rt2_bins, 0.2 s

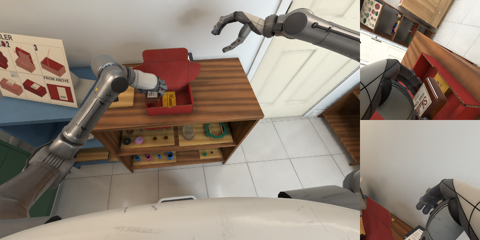R 677 -213 292, 7 68 -73, 83 36 42, 60, tips 12 13 134, 25 89 135, 6 89 135, -11 90 131. L 606 66 109, 42 -4 -91, 7 100 -1, 51, tips 13 -17 134, 25 -84 135, 7 -84 136, -11 -80 131. Base. Camera 124 -8 637, 53 -5 -85, -9 -100 0

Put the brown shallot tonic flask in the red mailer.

0 128 128 128 128 128 128 107 128 128 128 128 128 128 128 128 128 128 128 128 135 97 128 129 127 135 167 128 128 128 128 128 128 128 128 128 128 128 128 128 128 128
